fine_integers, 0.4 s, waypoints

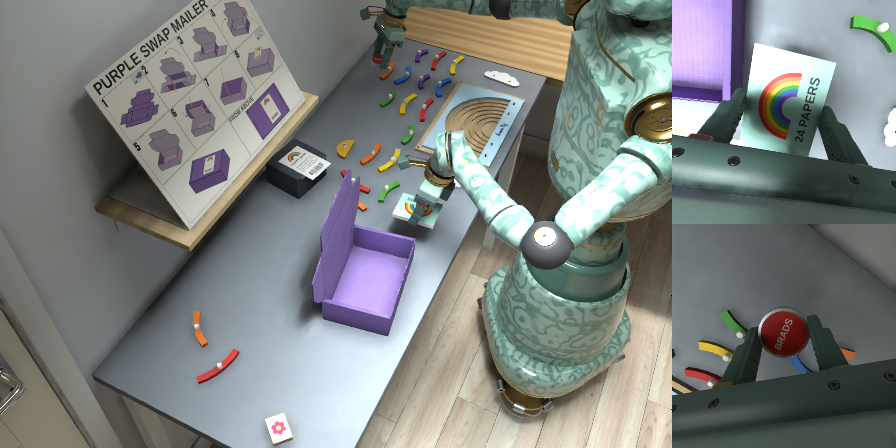R 535 -506 97, 25 8 -97, 28 -96 0, 48. L 497 116 109, 24 -12 -97, -44 -90 0, 74. Base. Camera 731 1205 1272, -2 -67 -74, -100 4 -1
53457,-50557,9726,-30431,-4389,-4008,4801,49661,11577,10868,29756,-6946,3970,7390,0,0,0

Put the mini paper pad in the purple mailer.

53477,-50551,9719,-30434,-4389,-4005,3828,59560,23324,11353,30235,-5470,4042,6400,2,-5,1
